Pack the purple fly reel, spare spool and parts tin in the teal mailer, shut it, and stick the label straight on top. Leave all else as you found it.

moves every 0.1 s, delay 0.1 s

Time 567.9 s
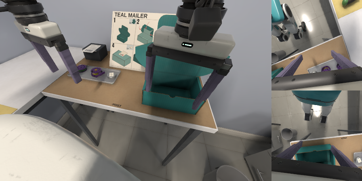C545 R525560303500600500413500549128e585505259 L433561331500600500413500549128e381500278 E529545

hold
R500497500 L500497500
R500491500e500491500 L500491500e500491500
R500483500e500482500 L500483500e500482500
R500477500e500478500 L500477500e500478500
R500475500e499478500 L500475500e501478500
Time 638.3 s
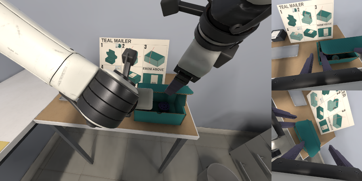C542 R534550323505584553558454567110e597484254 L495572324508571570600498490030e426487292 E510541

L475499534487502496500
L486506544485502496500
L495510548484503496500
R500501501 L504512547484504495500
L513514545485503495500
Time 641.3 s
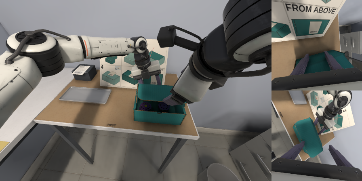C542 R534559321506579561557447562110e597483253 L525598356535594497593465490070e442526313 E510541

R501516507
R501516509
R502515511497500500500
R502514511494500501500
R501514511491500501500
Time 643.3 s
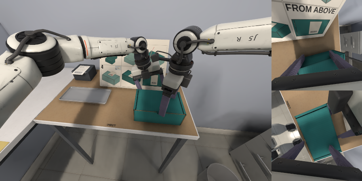C542 R535589326500600501558499581110e591506278 L525598356534594497593465490110e442526313 E510541

R500504498
hold
hold
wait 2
L500501501
hold
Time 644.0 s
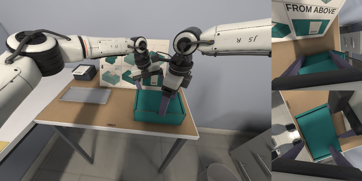C542 R535589327500600501558499581110e591506278 L525598356535594497593465490110e442526313 E510541

L501501500
hold
hold
hold
R500499498 L500494504500500500460
R500495498 L499488508500501501460
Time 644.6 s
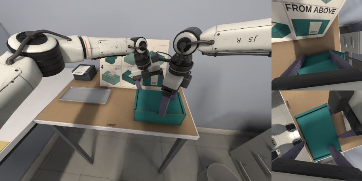C542 R535589327500600501558499581110e591506278 L525599356535594497593465490110e442526313 E510541

R500488498 L491483513503503503460
R501483499500501500500 L479481516507506505500
R506482499500503500500 L467485517509509507460
R512483498500506500500e506490490 L459493515510510508470
R519485497500508500500 L457497513511511509500
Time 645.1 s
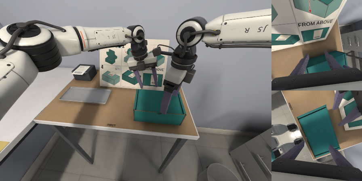C542 R536583326500600500560500580110e592504277 L516590363528596502594473479070e441522312 E510541

R523487495500510500500 L458497511512512509500
R524489495499510500500 L460498510511511510500
R524490495499510500500 L461498511511511510500
R524491496500510500500 L462498511511511509500
R524491496500510499500 L463499509511511509500e476489491
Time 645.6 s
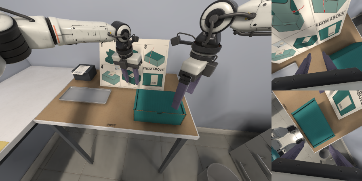C542 R548576323500600500574500568110e599500269 L493589370513597520590497456050e427515309 E510541

R523491496500510499500 L463499509511511509500
R522491496500509500500 L463498509511511509500
R522492496500509500500 L464498508511511509500
R522492496499510500500 L465498508511511509500
R521492496500510499500 L465498508511511510500
